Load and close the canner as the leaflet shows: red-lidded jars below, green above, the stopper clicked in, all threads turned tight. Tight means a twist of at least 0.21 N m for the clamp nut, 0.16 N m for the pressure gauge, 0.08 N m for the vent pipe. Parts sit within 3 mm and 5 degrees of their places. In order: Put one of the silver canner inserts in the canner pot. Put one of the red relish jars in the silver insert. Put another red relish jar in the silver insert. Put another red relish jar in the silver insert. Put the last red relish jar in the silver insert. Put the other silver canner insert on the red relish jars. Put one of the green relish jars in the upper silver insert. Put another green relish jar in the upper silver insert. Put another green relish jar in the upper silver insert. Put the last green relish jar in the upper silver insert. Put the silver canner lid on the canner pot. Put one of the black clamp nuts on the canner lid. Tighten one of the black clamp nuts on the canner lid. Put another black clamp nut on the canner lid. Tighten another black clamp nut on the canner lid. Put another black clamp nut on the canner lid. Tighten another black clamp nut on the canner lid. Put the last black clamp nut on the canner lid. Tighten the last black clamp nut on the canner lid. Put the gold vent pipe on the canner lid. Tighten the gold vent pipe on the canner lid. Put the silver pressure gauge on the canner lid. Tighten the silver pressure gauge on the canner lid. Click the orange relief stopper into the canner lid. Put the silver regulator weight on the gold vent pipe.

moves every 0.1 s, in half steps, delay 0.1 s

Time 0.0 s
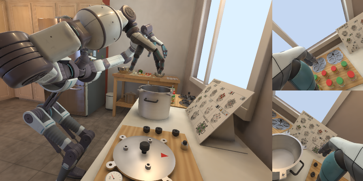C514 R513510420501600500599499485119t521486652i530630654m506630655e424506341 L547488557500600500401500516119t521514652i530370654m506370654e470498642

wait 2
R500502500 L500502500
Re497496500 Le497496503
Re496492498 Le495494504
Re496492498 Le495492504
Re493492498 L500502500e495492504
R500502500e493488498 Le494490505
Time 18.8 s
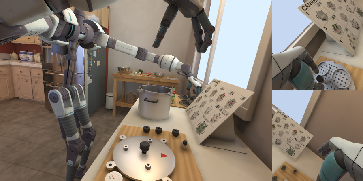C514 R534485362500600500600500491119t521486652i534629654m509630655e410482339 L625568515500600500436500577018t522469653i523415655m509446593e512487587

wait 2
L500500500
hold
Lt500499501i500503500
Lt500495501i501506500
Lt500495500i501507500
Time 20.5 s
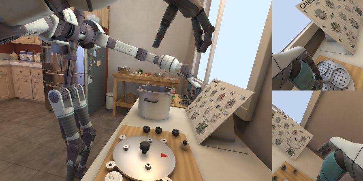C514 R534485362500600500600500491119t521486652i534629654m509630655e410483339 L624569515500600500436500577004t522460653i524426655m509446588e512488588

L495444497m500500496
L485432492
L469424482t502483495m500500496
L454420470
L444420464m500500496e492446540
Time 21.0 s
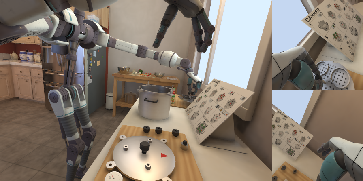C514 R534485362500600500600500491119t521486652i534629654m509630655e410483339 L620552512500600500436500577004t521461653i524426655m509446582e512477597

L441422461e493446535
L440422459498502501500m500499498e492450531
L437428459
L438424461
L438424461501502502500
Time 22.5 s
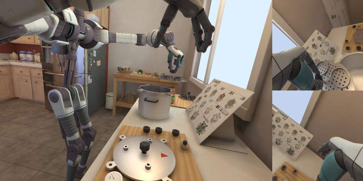C514 R534485362500600500600500491119t521486652i534629654m509630655e410483339 L561513475500600500439500579004t521461653i524426655m509445579e510451605

L414498444500504500500e512492471
L418502446e513494468
L427514454500502503500e513502468
L442526462e511510473
L468538480e509520482
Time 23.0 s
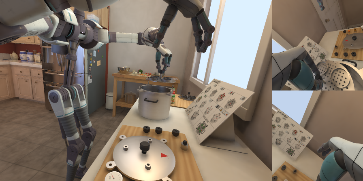C514 R534485362500600500600500491119t521486652i534629654m509630655e410483339 L539515461500600500440500580004t521461653i524426655m509445579e513451597

L488542492e504524492
L498536501e502520499
L501522502e500512500
L498512501e500508500
Le500502500
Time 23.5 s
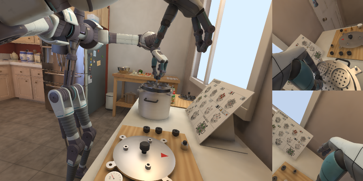C514 R534485362500600500600500491119t521486652i534629654m509630655e410483339 L537524459500600500441500580004t521461653i524426655m509445579e514455595

hold
L500500500
hold
hold
hold
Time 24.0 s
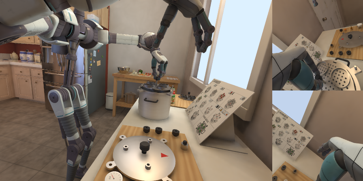C514 R534485362500600500600500491119t521486652i534629654m509630655e410483339 L537524459500600500441500580004t521461653i524426655m509445579e514456595

L501498502
hold
hold
hold
L499512498499502498500
L497526497
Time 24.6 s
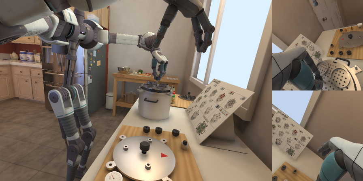C514 R534485362500600500600500491119t521486652i534629654m509630655e410483339 L537525459500600500441500581004t521461653i524426655m509445579e513456596

L499534498500502500500
L500534500
L500536500e500516497
L498540501e500518497
L500540500e500522497
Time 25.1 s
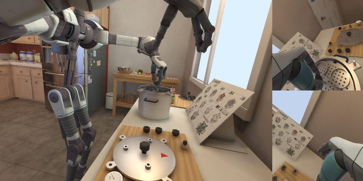C514 R534485362500600500600500491119t521486652i534629654m509630655e410483339 L537535459500600500442500581004t521461653i524426655m509445579e514462595

L499548498e500528497
L500562500e499536496
L500576500e499544496
L498582501e498548494
L500576500e498546494
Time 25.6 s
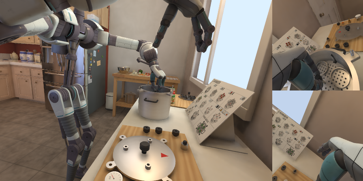C514 R534485362500600500600500491119t521486652i534629654m509630655e410483339 L537552459500600500442500581004t521461653i524426655m509445579e514473593

L502560499e496536495
L498552501e496532495
L498536501e496522498
L500522500e499514498
L500510500e500506500
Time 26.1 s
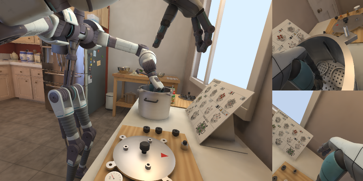C514 R534485362500600500600500491119t521486652i534629654m509630655e410482339 L537567459500600500442500581004t521461653i524426655m509445579e513480592

hold
hold
hold
hold
hold
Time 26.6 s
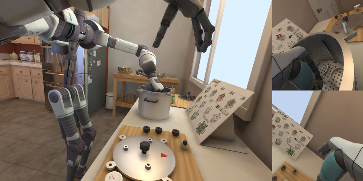C514 R534485362500600500600500491119t521486652i534629654m509630655e410483339 L537568459500600500442500581004t521461653i524426655m509445579e513480592

L499498498
hold
hold
hold
L498504501
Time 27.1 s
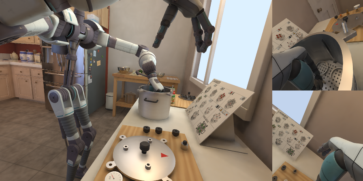C514 R534485362500600500600500491119t521486652i534629654m509630655e410483339 L537568459500600500442500581004t521461653i524426655m509445579e513480591

L498510501
L498510501498500501500
L500506500
hold
hold
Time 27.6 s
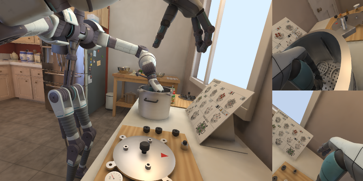C514 R534485362500600500600500491119t521486652i534629654m509630655e410483339 L537570459500600499442501581004t521461653i524426655m509445579e513482592

hold
Lt502487496i502513496m500499500
Lt501496499i501504499m500499500
Lt500501500i500499500m500501500
Lm500501500
L500498500t500501500
L500494500i500499500
L500482500t500503500i499497500
L500466500t500507500i499492500m500500502
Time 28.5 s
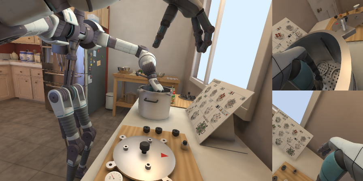C514 R534485362500600500600500491119t521486652i534629654m509630655e410483339 L536568459500600499442501581009t521463653i524423655m509445579e513481592

L500448500t500509500i498490500m500500505e502466506
L500434500t500510500i498489500e504456507
L500416500t500510500i499489500m500500509e505448509
L498406501t500510500i499490499e505444509
L500396500t500506500m500500507e502438509
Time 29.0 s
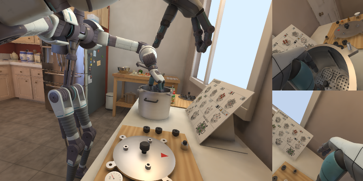C514 R534485362500600500600500491119t521486652i534629654m509630655e410483339 L536549459500600499442501581031t521478653i522407655m509446589e514470594

L501396502m500500504e501436510
L509412524502502499500e492444525
L517434548503504497500e483458545
L528464573503508495500e473474564
L532500591503510495500e466490575
